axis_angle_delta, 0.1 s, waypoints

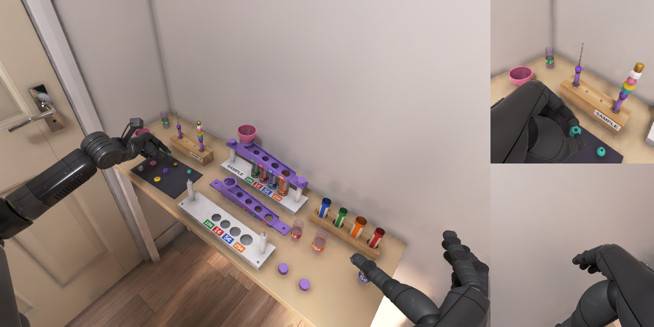R 469 -215 336, 58 76 -29, 81 -53 24, 96, tips 15 -12 123, 21 106 124, 4 106 125, -13 107 122, -28 104 102. L 423 430 88, 62 -25 -74, -37 -93 -1, 5, tips 15 -32 125, 16 -59 126, 6 -44 69, -10 -41 61, -22 -40 55. Base. Camera 189 -222 659, 47 56 -68, 77 -64 2

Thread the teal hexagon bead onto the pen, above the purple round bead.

right position: 0.0 0.1 0.0
left position: 1.6 3.3 2.8; rotation: 0.09 0.57 -0.82 1.6; gripper: 0.0; thumb: 0.0 -0.6 -0.1; index: 0.0 0.5 -0.2; middle: 0.0 0.0 0.0; ring: 0.0 0.0 0.0; little: 0.0 0.1 0.0
base: -0.1 0.1 0.0
